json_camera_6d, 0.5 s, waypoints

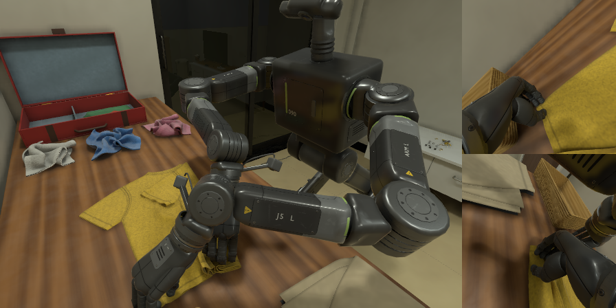R -3 206 545, 0 86 50, -9 50 -86, 22, tips 15 28 124, 21 65 125, 4 65 125, -13 65 121, -28 68 109. L -127 258 462, 0 87 50, 86 -25 43, 12, tips 15 -32 124, 21 -59 126, 4 -60 125, -13 -58 122, -28 -61 109. Base. Camera 471, 0 -86 -51
{"right": {"position": [-0.003, 0.206, 0.545], "rotation": [0.996, 0.048, -0.081, -0.094, 0.500, -0.861], "gripper": 0.022, "thumb": [0.015, 0.028, 0.124], "index": [0.021, 0.065, 0.125], "middle": [0.004, 0.065, 0.125], "ring": [-0.013, 0.065, 0.121], "little": [-0.028, 0.068, 0.109]}, "left": {"position": [-0.127, 0.258, 0.462], "rotation": [-0.502, -0.434, 0.748, 0.865, -0.252, 0.435], "gripper": 0.012, "thumb": [0.015, -0.032, 0.124], "index": [0.021, -0.059, 0.126], "middle": [0.004, -0.060, 0.125], "ring": [-0.013, -0.058, 0.122], "little": [-0.028, -0.061, 0.109]}, "base": [0.000, 0.000, 0.000]}

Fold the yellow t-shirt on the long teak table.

{"right": {"position": [-0.003, 0.208, 0.546], "rotation": [0.995, 0.052, -0.085, -0.100, 0.507, -0.856], "gripper": 0.022, "thumb": [0.015, 0.028, 0.125], "index": [0.021, 0.066, 0.125], "middle": [0.004, 0.065, 0.125], "ring": [-0.013, 0.066, 0.122], "little": [-0.028, 0.068, 0.109]}, "left": {"position": [-0.131, 0.261, 0.461], "rotation": [-0.500, -0.437, 0.747, 0.866, -0.253, 0.432], "gripper": 0.000, "thumb": [0.015, -0.041, 0.124], "index": [0.021, -0.048, 0.124], "middle": [0.004, -0.052, 0.125], "ring": [-0.013, -0.048, 0.122], "little": [-0.027, -0.050, 0.109]}, "base": [0.000, 0.000, 0.000]}
